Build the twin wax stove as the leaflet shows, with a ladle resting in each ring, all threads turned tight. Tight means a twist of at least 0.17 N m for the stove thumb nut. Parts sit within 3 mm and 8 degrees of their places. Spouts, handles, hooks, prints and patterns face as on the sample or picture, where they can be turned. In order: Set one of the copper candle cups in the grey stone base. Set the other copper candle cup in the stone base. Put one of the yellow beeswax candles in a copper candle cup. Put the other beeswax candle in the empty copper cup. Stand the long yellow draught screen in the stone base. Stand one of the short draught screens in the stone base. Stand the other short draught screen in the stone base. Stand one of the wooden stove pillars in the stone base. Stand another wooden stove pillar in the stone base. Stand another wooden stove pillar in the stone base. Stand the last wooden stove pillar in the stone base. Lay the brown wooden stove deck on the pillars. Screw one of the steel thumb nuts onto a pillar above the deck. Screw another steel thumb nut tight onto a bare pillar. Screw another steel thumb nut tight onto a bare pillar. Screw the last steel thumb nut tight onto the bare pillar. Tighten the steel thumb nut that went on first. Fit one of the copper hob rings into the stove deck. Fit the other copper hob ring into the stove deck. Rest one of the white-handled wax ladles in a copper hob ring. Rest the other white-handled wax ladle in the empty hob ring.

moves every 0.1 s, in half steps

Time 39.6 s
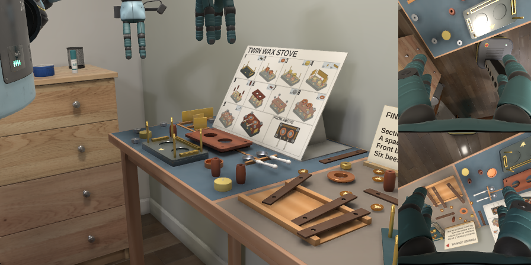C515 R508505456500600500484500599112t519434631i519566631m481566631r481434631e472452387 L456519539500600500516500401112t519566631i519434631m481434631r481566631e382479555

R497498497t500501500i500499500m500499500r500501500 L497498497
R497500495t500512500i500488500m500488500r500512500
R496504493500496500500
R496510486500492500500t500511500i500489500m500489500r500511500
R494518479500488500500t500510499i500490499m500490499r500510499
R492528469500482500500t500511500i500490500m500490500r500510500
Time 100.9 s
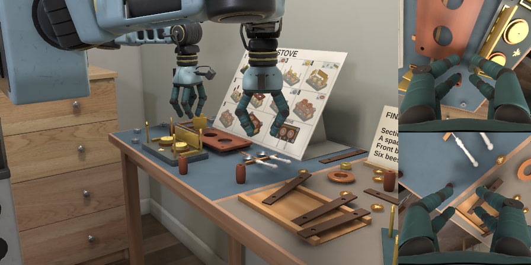C515 R533555466500600500598500480033t519475631i519525631m481524631r481476631e514486393 L492562541500600500445500417015t519515631i519485631m481484631r481515631e427507581

L511514619500420500500
L511514619499420498500
L511516619501420498500
L509516620502420499500
L509514620502420499500
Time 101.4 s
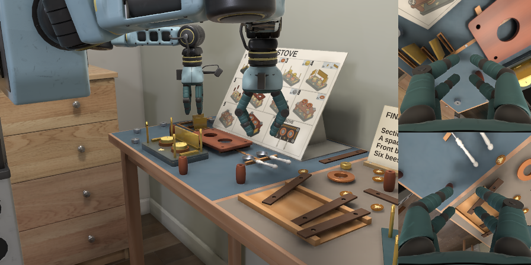C515 R533555466500600500598500480033t519475631i519525631m481524631r481476631e514486393 L494565567500600500500500400015t519515631i519485631m481484631r481515631e420508584

L511514619502420499500
L511514613502424499500
L509512605501430498500
L507510581501444498500
L504506557502460499500
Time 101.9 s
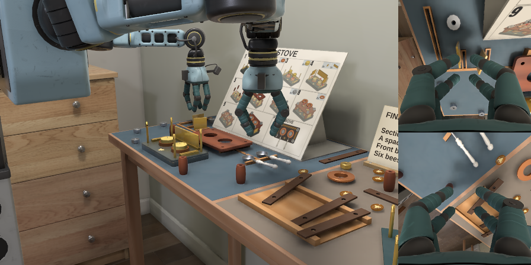C515 R533555466500600500598500481033t519475631i519525631m481524631r481476631e514486393 L496568588500600499549499413015t519515631i519485631m481484631r481515631e420508584

L501502529502478499500
hold
L499498502
hold
hold
L498516499
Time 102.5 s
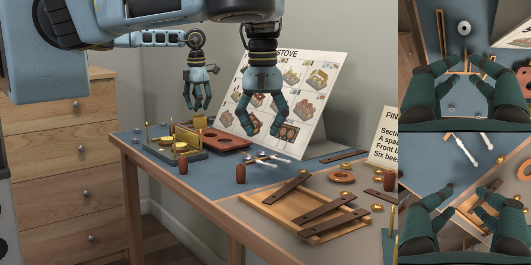C515 R533555466500600500598500480033t519475631i519525631m481524631r481476631e514486393 L497568591500600500554500416015t519515631i519485631m481484631r481515631e420508584

L498534499
L497544497
L498540499
L498526499
hold
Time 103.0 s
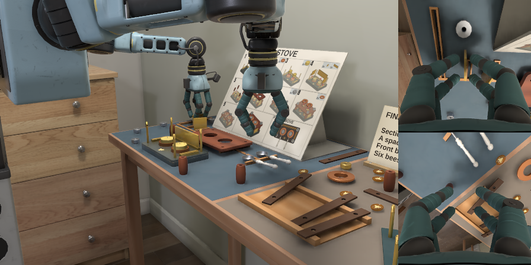C515 R533555466500600500598500480033t519475631i519525631m481524631r481476631e514486393 L497576591500600500554500416015t519515631i519485631m481484631r481515631e421511583

hold
Lt500496500i500504500m500504500r500496500
hold
hold
Lt500496500i500504500m500504500r500496500
